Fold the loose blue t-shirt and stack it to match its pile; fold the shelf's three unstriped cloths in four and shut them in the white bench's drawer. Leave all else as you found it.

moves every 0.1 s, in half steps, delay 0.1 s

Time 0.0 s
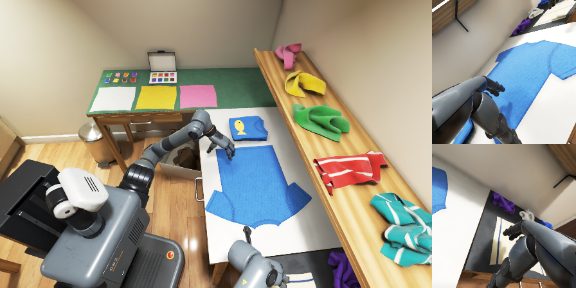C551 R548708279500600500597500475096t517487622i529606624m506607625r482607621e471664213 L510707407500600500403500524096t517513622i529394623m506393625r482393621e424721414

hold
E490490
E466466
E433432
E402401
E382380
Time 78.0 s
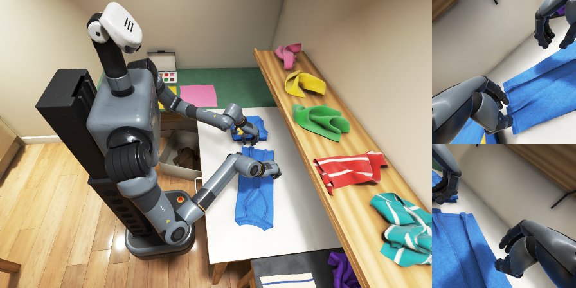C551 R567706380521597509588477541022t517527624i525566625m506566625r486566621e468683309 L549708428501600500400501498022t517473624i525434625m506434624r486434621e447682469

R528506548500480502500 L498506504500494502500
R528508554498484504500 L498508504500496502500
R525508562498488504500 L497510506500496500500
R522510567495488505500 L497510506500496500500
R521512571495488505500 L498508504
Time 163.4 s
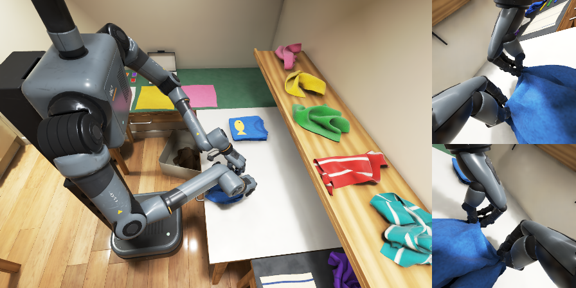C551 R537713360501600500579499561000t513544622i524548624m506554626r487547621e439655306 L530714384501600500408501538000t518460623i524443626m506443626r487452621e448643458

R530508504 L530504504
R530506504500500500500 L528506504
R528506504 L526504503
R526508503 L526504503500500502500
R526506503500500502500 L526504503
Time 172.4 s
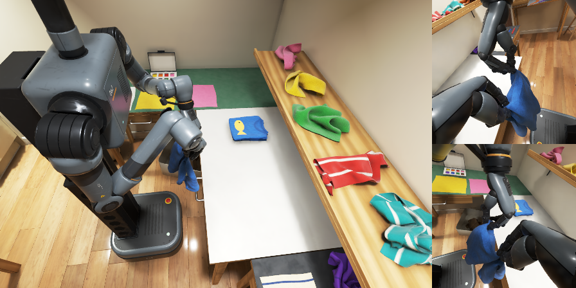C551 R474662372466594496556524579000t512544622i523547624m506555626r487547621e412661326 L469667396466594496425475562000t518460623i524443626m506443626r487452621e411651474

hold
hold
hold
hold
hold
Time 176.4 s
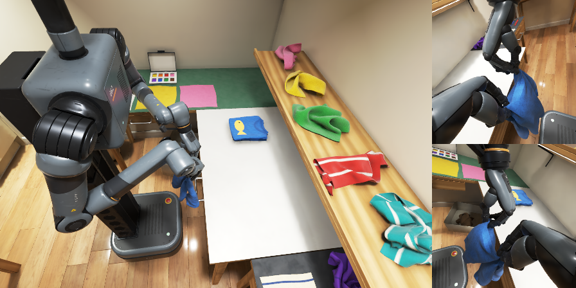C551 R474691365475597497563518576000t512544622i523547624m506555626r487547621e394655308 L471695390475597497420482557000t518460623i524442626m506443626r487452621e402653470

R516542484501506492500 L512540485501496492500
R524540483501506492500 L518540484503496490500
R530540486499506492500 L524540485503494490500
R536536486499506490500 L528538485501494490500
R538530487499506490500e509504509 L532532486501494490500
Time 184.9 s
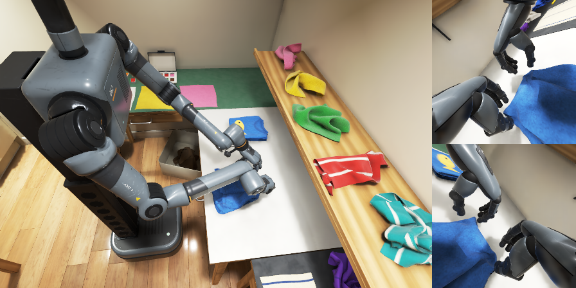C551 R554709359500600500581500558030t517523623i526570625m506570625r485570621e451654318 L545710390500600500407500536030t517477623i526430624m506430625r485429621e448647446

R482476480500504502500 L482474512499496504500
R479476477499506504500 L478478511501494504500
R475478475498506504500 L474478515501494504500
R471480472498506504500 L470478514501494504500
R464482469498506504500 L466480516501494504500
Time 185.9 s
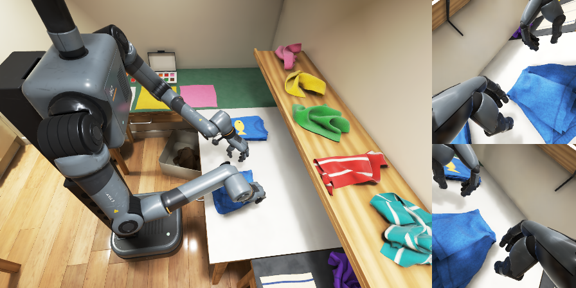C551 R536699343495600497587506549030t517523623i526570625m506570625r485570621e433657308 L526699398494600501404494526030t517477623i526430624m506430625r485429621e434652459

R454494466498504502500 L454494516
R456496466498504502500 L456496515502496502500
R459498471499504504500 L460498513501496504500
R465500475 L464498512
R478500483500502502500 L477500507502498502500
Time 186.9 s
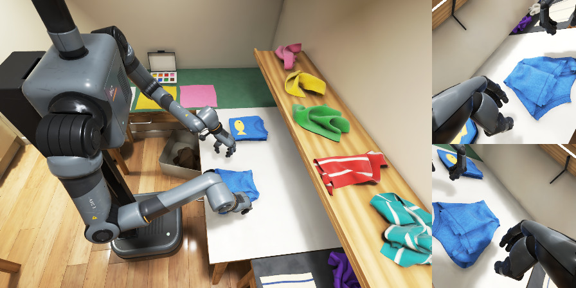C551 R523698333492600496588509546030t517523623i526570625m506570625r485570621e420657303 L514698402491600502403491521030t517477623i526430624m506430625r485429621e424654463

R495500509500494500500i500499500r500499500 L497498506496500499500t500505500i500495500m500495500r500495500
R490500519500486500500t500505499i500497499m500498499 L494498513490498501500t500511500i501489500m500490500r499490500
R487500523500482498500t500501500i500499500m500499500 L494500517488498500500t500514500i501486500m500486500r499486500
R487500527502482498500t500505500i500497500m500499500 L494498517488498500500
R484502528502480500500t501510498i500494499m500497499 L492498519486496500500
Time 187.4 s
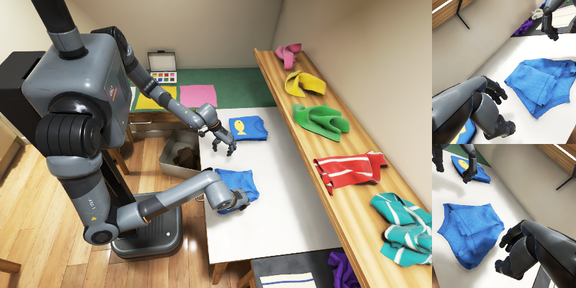C551 R520698338494600496582508556026t517526623i525568625m506569624r485569621e420657301 L512698405491599494402492521056t517489623i527417625m506417625r484416621e420653466

R484504528502476500500t500499500i500501500m500500501 L491496521486496500500
R484504528502474498500t500496501m500501501 L491498521484496502500
R484506530502474498500m500502501e501498496 L491498523484496502500
R484506530502472498500e504498499 L491498525482496500500
R482508532502472498500 L489498527482496500500
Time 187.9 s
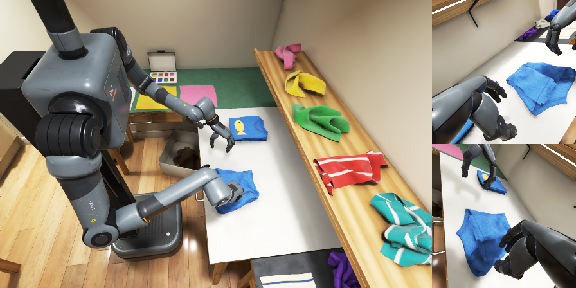C551 R516699346496600496566506575027t517525624i526569624m506569625r485569621e420656299 L510697411491597478402495518059t516491623i527415624m506415625r484415621e412652471

R482510532502470500500 L489498527482496502500
R484510528502470500500 L489498527480494501500
R484512528502470498500 L491498527480494501500
R484514528504468499500 L490498529480496501500
R485514526502468498500 L489498527480496501500
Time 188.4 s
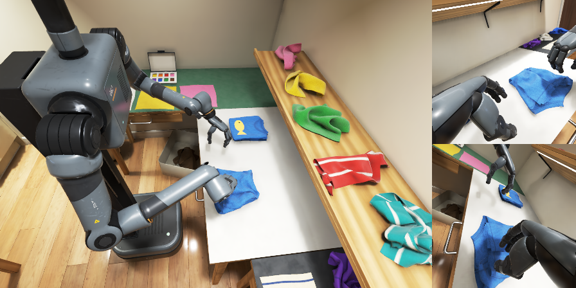C551 R511703354498600497541504591027t517525624i526569624m506569625r485569621e424655297 L507696418492591459401497514059t516491623i527415624m506415625r484415621e404650477

R485514524502470498500 L488498529480494501500
R485516524502470500500 L488498529480494501500
R487516523502470500500 L489500527480496501500
R489516521502470500500 L489500525482496500500
R488518519502470498500 L489500527482496500500
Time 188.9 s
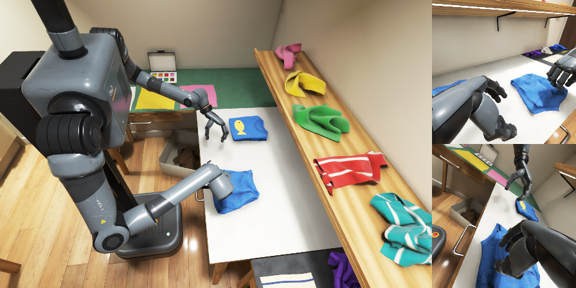C551 R507707360499600498513502599027t517525624i526569624m506569625r485569621e429653296 L504695425494582443401500510059t516491623i527415624m506415625r484415621e397646482

R488518519504472499500 L489500525482496502500
R490518515502474500500 L491498523482496502500e491480521
R492520513500476500500 L491498521484496502500
R493524511500476500500 L491500523486496502500
R493526511502478500500 L492502519486496502500
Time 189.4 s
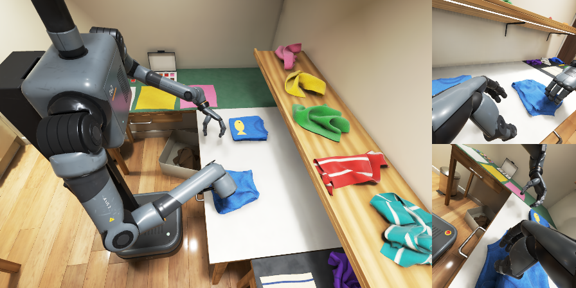C551 R504713365500600499488501599027t517525624i526569624m506569625r485569621e435653297 L501695431495571430400500506059t516491623i527415624m506415625r484415621e393641487

R495528509502480500500 L494500517488498500500
R495526507500482500500 L494498515488498500500
R495522505500486500500 L494500513490498501500
R498512502500492500500
L498500502
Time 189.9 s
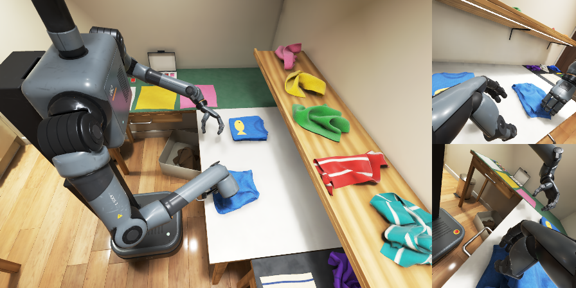C551 R503719366500600500473500596027t517525624i526569624m506569625r485569621e440652299 L499695434497564424400500504059t516491623i527415624m506415625r484415621e392640487

R500500500
hold
hold
R500508500
R500516500
R500520500
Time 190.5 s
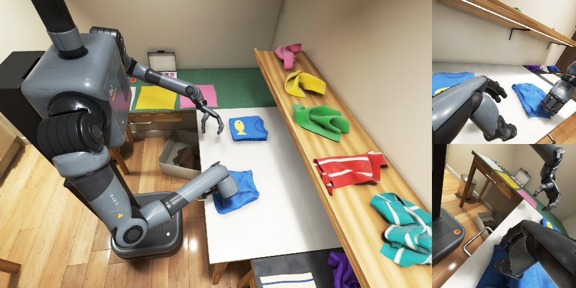C551 R503721366500600500473500596027t517525624i526569624m506569625r485569621e440653300 L499695434497564424400500505059t516491623i527415624m506415625r484415621e392640487

R502520500
R502514500
R500508500
hold
hold
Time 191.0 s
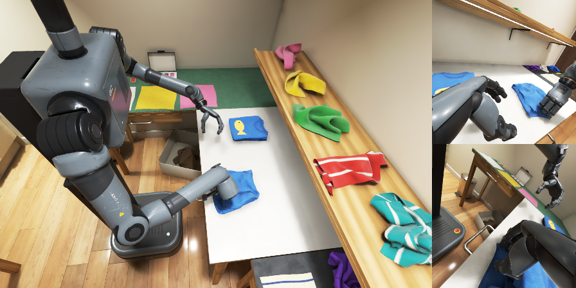C551 R503723367501600500473500596027t517525624i526569624m506569625r485569621e440653301 L499695434497564424400500505059t516491623i527415624m506415625r484415621e392640487

Rt499499500
Rr500501500
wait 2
Rt499503500i500498501m500497500r500498500
Rt499505500i500496500m500495500r500496500
R498506498i500495500r500496500
Rt500505500i499494500m500495500r500496500
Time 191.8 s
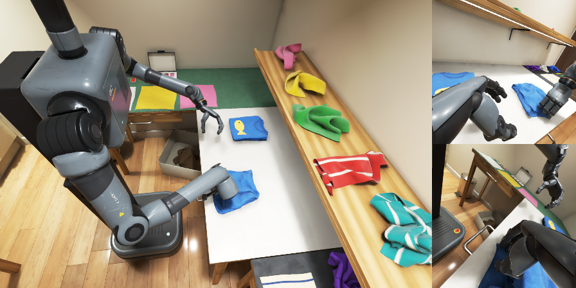C551 R503723367501600500473500596021t516527624i525566625m506565625r486566621e440653300 L499695434497564424400500505059t516491623i527415624m506415625r484415621e392640487

Rt501505500m500495500r500496500
Rt501505500i500495500m500495500r500496500
Rt500505500i499494500m500495500r500496500
Rt500506500i499494500m500495500r500496500
Rt500506500i499494500m500495500r500496500
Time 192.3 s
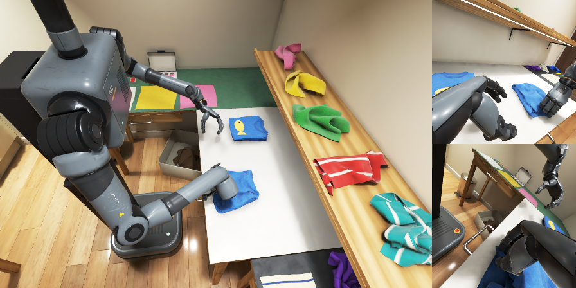C551 R503723367501600500473500596009t516533624i524558625m506558625r486561621e440653300 L499695434497564424400500505059t516491623i527415624m506415625r484415621e392640487

Rt500506500i499493500m500495500r500496500
Rt501507500i499493500m500495500r500495500
Rt501507499i499492498m500494499r500495500
Rt501505499m500494499r500495500
Rt501511497m500497499r501494500
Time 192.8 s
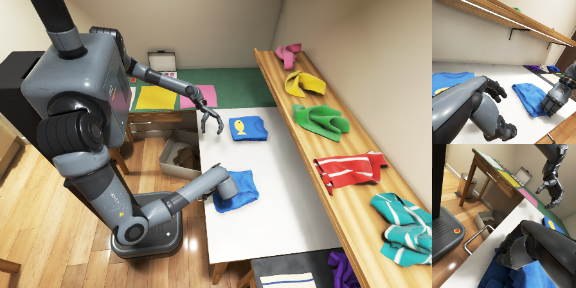C551 R503723367501600500473500596000t516536625i524553625m506552625r487554621e440653300 L499695434497564424400500505059t516491623i527415624m506415625r484415621e392640487

Rt503525490i499486494m500494496r501494500
Rt505538482i498478490m500490494
Rt507542478i498475488m500488493
Rt507541478
hold
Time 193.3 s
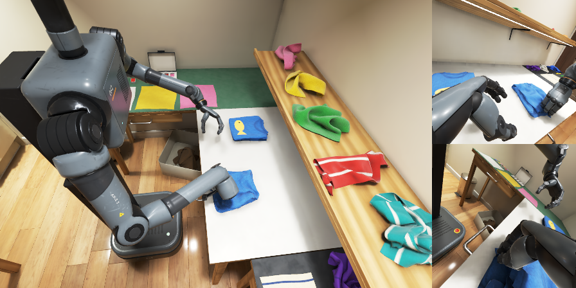C551 R503723366501600500473500596000t515539624i524552625m506552625r487548621e440653300 L499695434497564424400500505059t516491623i527415624m506415625r484415621e392640487

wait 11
R502486500500504502500
R502470500502508502500
R504458501504510501500
R504450501504512501500
R506442501504514502500
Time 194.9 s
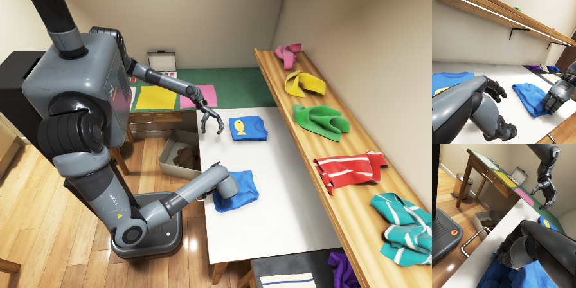C551 R504716367500600502479498598000t515539624i524552625m506553625r487548621e438652298 L499695434497564424400500505059t516491623i527415624m506415625r484415621e392640487

R506438501504514502500
R506436501506516503500
R506432501507518505500
R506428501509520509500
R506424501512522514500
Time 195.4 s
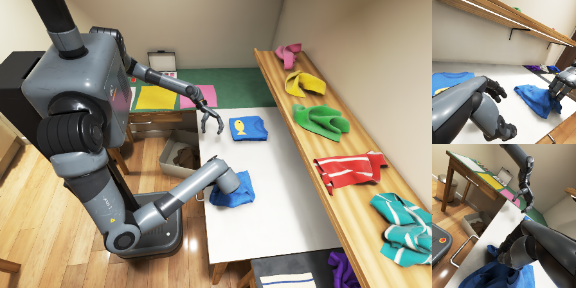C551 R506698367497600508495492600000t515539624i524552625m506553625r487548621e436651295 L499695434497564424400500505059t516491623i527415624m506415625r484415621e392640487

R504422501514524516500e492502501
R504420501512524514500e492504503
R506418501512524514500e496502503
R506416499514524516500
R504414499514526516500
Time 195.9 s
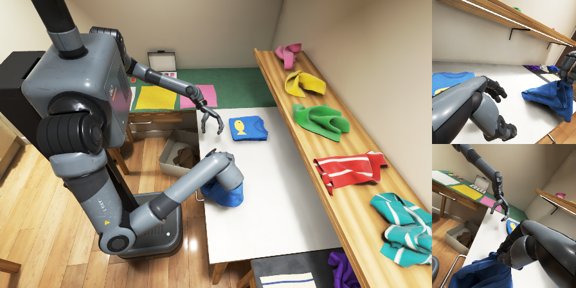C551 R507675368487597521520481596000t515539624i524551625m506553625r487548621e434652295 L499695434497564424400500505059t516491623i527415624m506415625r484415621e392640487

R504416501514526516500
R504414501514526516500
R506414501514524514500
R506412501517518512500
R506414501519512512500e520502515
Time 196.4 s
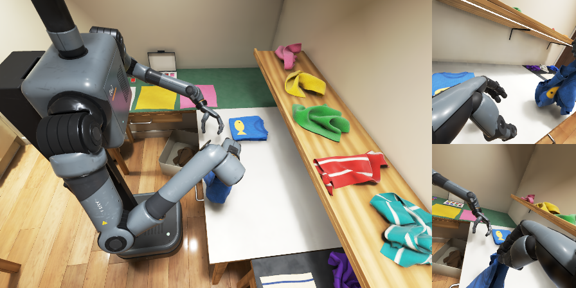C551 R508651369480590538545474585000t514539624i524551625m506553625r487548621e436652296 L499695434497564424400500505059t516491623i527415624m506415625r484415621e392640487

R506416501519510512500
R506416501519508510500
R506418501519508510500
R506420503517510510500
R506422503517510510500
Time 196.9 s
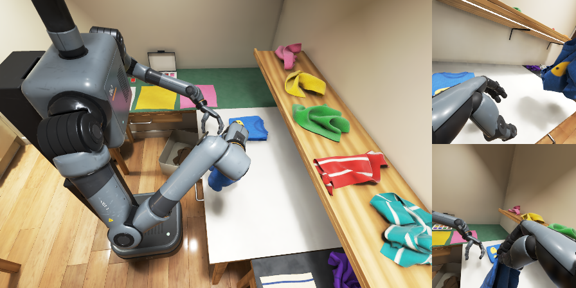C551 R510628369475580555556465575000t514539624i524550625m506553625r487548621e443651299 L499695434497564424400500505059t516491623i527415624m506415625r484415621e392640487

R506424501517508508500
R506428501515508508500e528496516
R506432503515508508500
R504436502515508508500
R504438502513508508500
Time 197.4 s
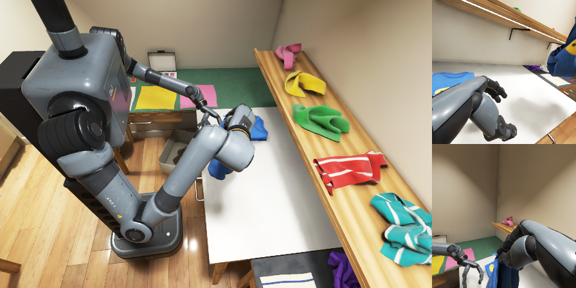C551 R511607370474569568565460565000t514539624i524550625m506553625r487548621e451649302 L499695434497564424400500505059t516491623i527415624m506415625r484415621e392640487

R504442502513506508500
R504448501511506505500
R504456501509506505500
R504462502509504505500
R502478500
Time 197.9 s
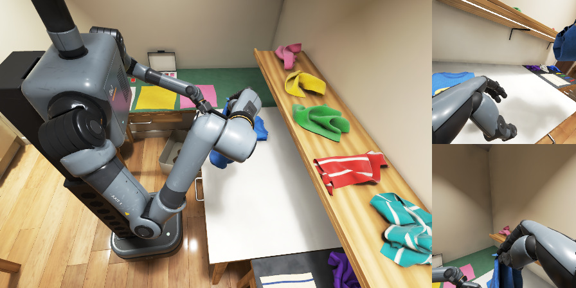C551 R512592371474560576571458557000t514539624i524550625m506553625r487548621e457646304 L499695434497564424400500505059t516491623i527415624m506415625r484415621e392640487

R500492500
hold
hold
hold
hold
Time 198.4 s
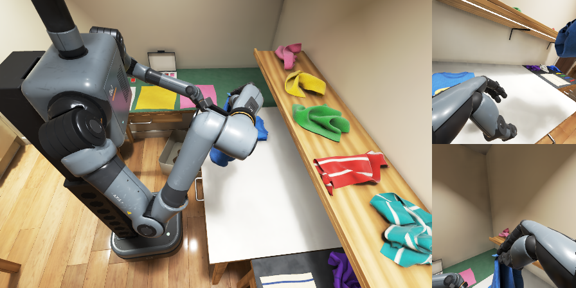C551 R512590371474558577571458556000t514539624i524550625m506553625r487548621e457646304 L499695434497564424400500505059t516491623i527415624m506415625r484415621e392640487

hold
hold
hold
hold
hold
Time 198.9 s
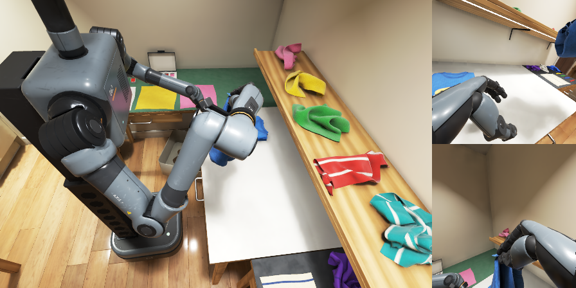C551 R512590371474558577571458556000t514539624i524550625m506553625r487548621e457646304 L499695434497564424400500505059t516491623i527415624m506415625r484415621e392640487

hold
hold
hold
hold
R500492500
R500452500
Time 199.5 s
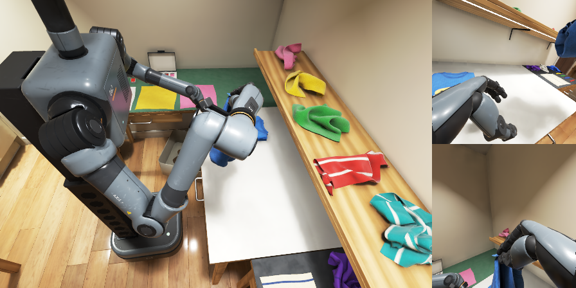C551 R512590371474558577571458556000t514539624i524550625m506553625r487548621e458646304 L499695434497564424400500505059t516491623i527415624m506415625r484415621e392640487

R500416500
R500436500500502500500e544468502
R500496500
R500610500
R500712498
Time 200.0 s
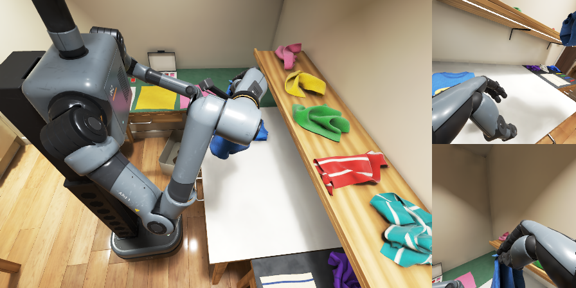C551 R513588372475558577572458555000t514539624i524550625m506553625r487548621e459645304 L499695434497564424400500505059t516491623i527415624m506415625r484415621e392640487

R496688498e367572517
R496584498
R502448502
R504322502
R500286502e655404487 L502500500
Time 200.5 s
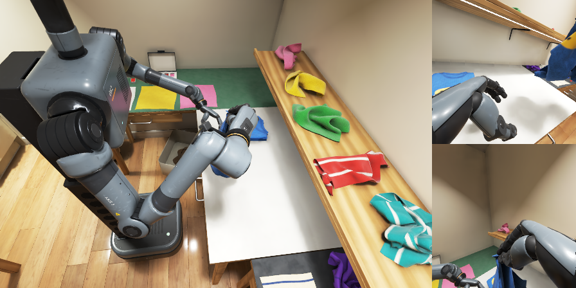C551 R513594371475558578572457555000t514539624i524550625m506553625r487548621e454648304 L499695434497564424400500505059t516491623i527415624m506415625r484415621e392640487

R498372500
R498492500
R498632498
R498720498e343596516
R496670498e379562517
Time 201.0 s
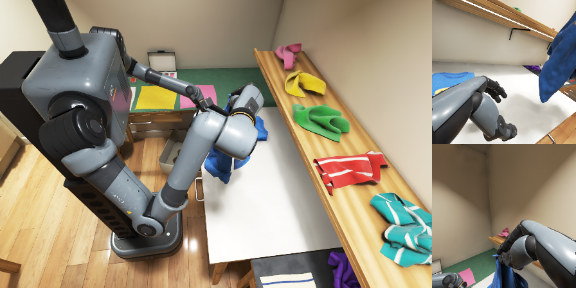C551 R513605371475558577572458555000t514539624i524550625m506553625r487548621e447652305 L499695434497564424400500505059t516491623i527415624m506415625r484415621e392640487

Re459518507
R502442502
R504352502
R500374500
R498448498
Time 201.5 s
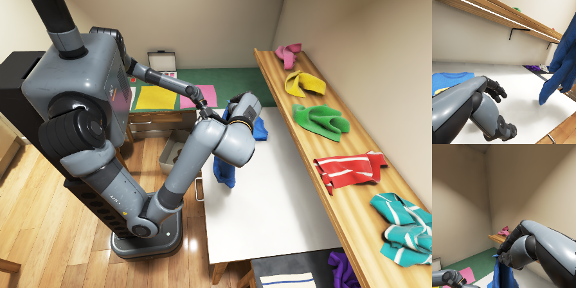C551 R513591372475558577572458556000t514539624i524550625m506553625r487548621e457647304 L499695434497564424400500505059t516491623i527415624m506415625r484415621e392640487

R498492498
hold
hold
hold
hold
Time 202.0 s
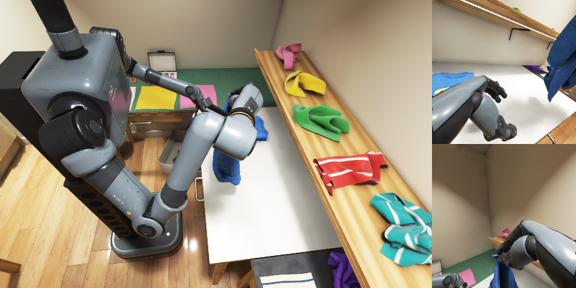C551 R513590371475558577572458555000t514539624i524550625m506553625r487548621e457646304 L499695434497564424400500505059t516491623i527415624m506415625r484415621e392640487

hold
hold
hold
hold
hold
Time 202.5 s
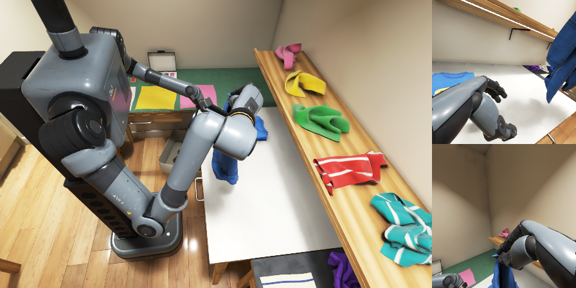C551 R513590371475558577572458555000t514539624i524550625m506553625r487548621e457647304 L499695434497564424400500505059t516491623i527415624m506415625r484415621e392640487

hold
hold
hold
hold
hold
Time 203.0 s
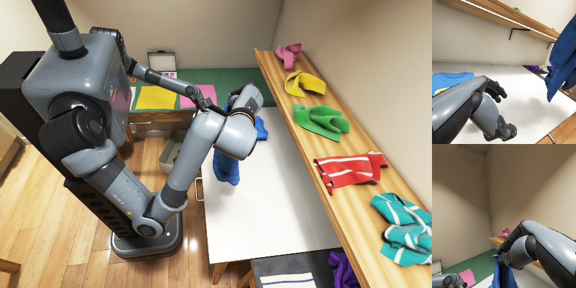C551 R513590371475558577572458555000t514539624i524550625m506553625r487548621e457647304 L499695434497564424400500505059t516491623i527415624m506415625r484415621e392640487

hold
hold
hold
hold
hold
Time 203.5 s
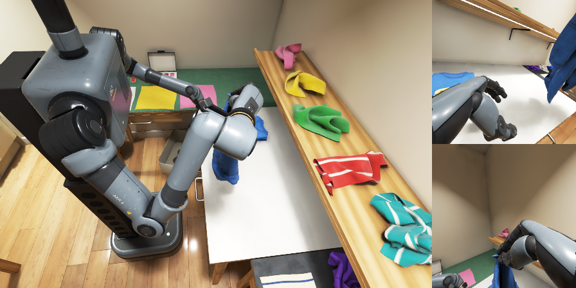C551 R513590371475558577572458555000t514539624i524550625m506553625r487548621e457647304 L499695434497564424400500505059t516491623i527415624m506415625r484415621e392640487

hold
hold
hold
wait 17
L500500498498498500500t500499500i500501500m500501500r500501500
L502504486496498499500i500502500m500502500r500502500
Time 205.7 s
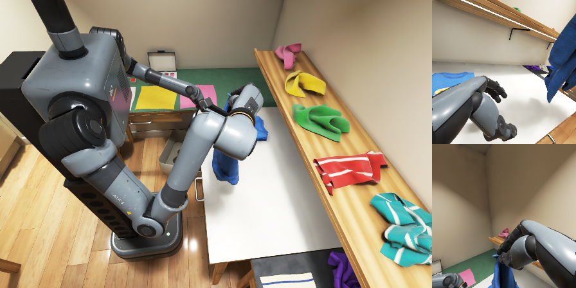C551 R513590371475558577572458555000t514540624i524550625m506553625r487548621e457647304 L499695434497564424400500504059t516491623i527415624m506415625r484415621e391640487

L501510474492496499500
L503512464490494499500t500499500
L504514456488494500500
L504514452488494500500
L505514448486494500500
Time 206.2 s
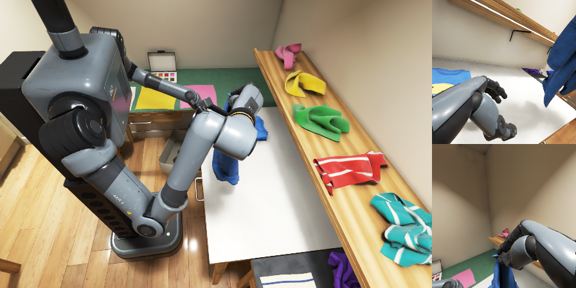C551 R513590371475558577572458555000t514540624i524550625m506553625r487548621e457647304 L500697425501557418400501500056t517490623i527417624m506417625r484417621e392645481

L505516444484492500500
L503516442484490498500
L504514440484490498500
L504514438484492500500
L506514436484492500500
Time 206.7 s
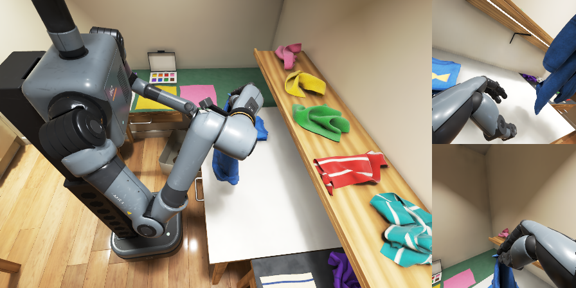C551 R513590371475558577572458555000t514540624i524550625m506553625r487548621e457646304 L502701409508544411400501492056t517490623i527417624m506417625r484417621e393653470

L506514436484492500500
L506510438488494498500
L506508440494496499500
L505508442
L505506444
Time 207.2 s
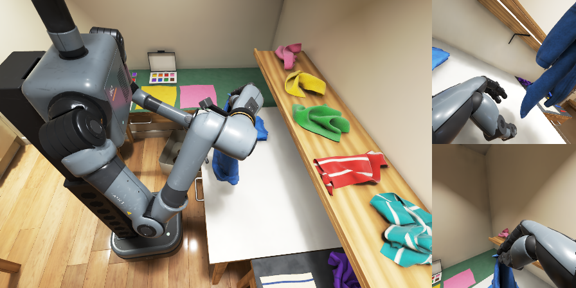C551 R513590371475558577572458555000t514540624i524550625m506553625r487548621e457646304 L504704391513534407401500487056t517490623i527417624m506417625r484417621e395657460

L505504448
L504504452
L505504460
L502502468
L500502482
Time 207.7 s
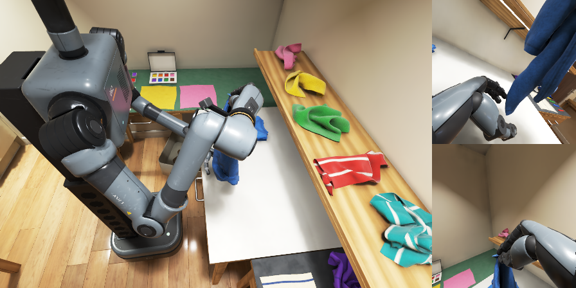C551 R513590371475558577572458555000t514540624i524550625m506553625r487548621e457646304 L506705378512534407401500487056t517490623i527417624m506417625r484417621e398660451

hold
hold
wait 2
Lt500497500i500503500m500503500r500503500
Lt500495500i500505500m500505500r500505500
Lt500495500i500505500m500505500
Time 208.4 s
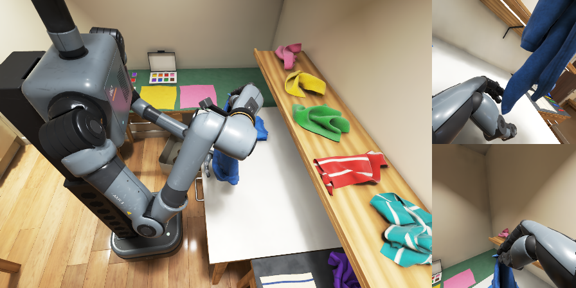C551 R513590371475558577572458555000t514540624i524550625m506553625r487548621e457647304 L506705377513534407401500487054t517489623i527419624m506418625r484418621e398660450

Lt500495500i500505500m500505500r500505500
Lt500496500i500505500m500505500r500505500
Lt500496500i500505500m500505500
Lt500496500i500504500m500505500r500504500
Lt500496500i500504500m500505500r500504500
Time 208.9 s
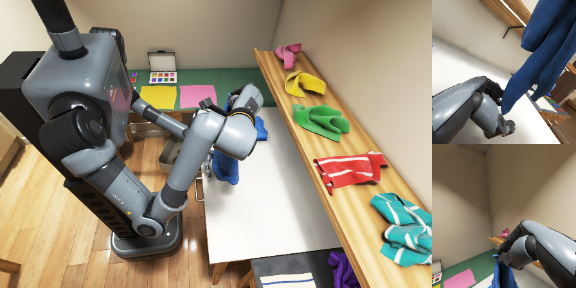C551 R513590371475558577572458555000t514540624i524550625m506553625r487548621e457647304 L506705377513534407401500487039t517482623i526426624m506426625r485425621e398660450

Lt500496500i500504500m500505500r500504500
Lt500496500i500504500m500505500r500504500
Lt500496500i500504500m500505500r500504500
Lt500496500i500504500m500505500r500504500
Lt500496500i500504500m500505500r500504500
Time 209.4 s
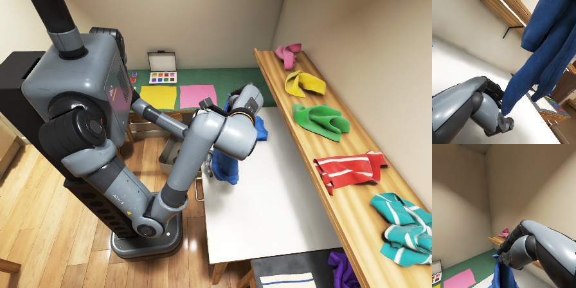C551 R513590371475558577572458555000t514540624i524550625m506553625r487548621e457647304 L506705377513534407401500487027t517476623i525432624m506434625r485431621e398660450

Lt500496500i500504500m500505500r500504500
Lt500496500i500504500m500505500r500504500
Lt500496500i500504500m500505500r500504500
Lt500496500i500504500m500506500r500504500
Lt500496500i500504500m500506500r500504500
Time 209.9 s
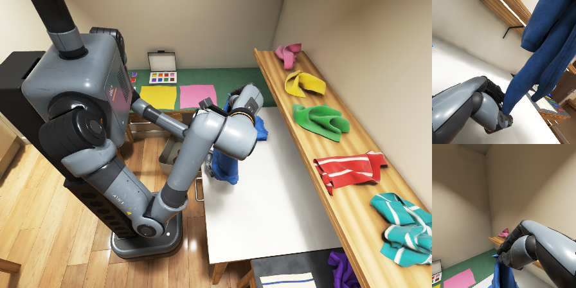C551 R513590371475558577572458555000t514540624i524550625m506553625r487548621e457647304 L506705377513534407401500487014t517471624i525438625m506441625r486437621e398660450

Lt500496500i500505500m500506500r500504500
Lt500495500i500505500m500506500r500504500
Lt500495500i500505500m500506500r500504500
Lt500495500i500505500m500505499r500504500
Lt500495500i500505500r500504500
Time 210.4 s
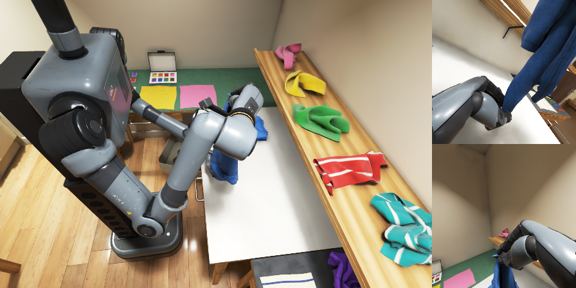C551 R513590371475558577572458555000t514540624i524550625m506554625r487548621e457647304 L506705377513534407401500487001t517465624i524445625m506450625r487443621e398660450

Lt500494500i499506500m500503499r500504500
Lt500496499i499507499r500504500
Lt502482494i499510496m500507497r501506500
Lt504468486i499518492m500511494
Lt506458478i498523488m500515491
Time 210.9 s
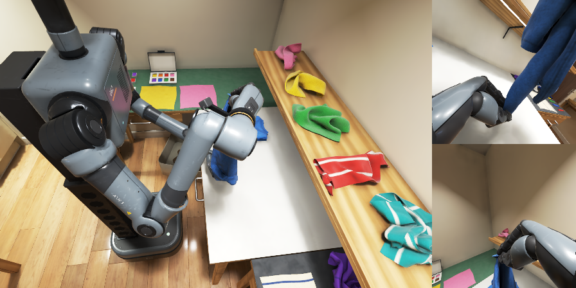C551 R513590371475558577572458555000t514540624i524550625m506554625r487548621e457647304 L506705377513534407401500487000t517464625i524449625m506449626r487450621e398660450

hold
hold
hold
L500498500
hold
hold
